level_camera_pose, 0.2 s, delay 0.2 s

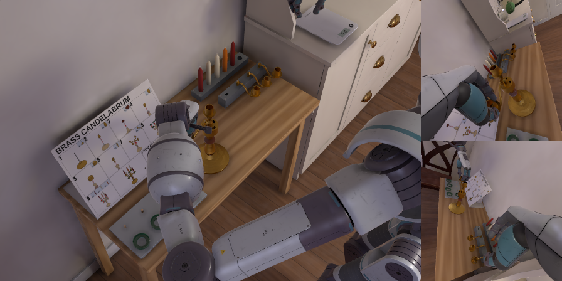R 331 1080 1396, 0 100 -1, -99 0 -15, 40, tips 21 28 153, 30 88 155, 6 89 154. L -78 1232 980, -3 100 5, -14 5 -99, 17, tips 22 -39 153, 30 -75 154, 6 -77 154. Base. Camera 1485, 0 79 61, 100 1 0
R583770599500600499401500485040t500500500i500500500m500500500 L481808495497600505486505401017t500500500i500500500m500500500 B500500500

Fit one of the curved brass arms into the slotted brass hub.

L480809495501600504486504401002t500476492i499515495m501511495
